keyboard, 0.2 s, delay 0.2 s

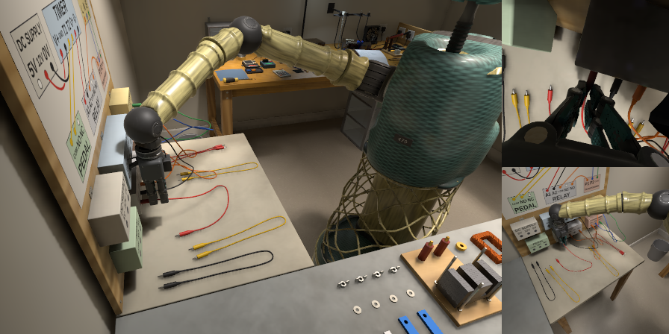R -249 582 618, -1 100 0, -28 -1 96, 10. Base. Camera 676, 2 61 80, 100 -3 0

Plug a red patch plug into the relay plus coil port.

> d1 z15
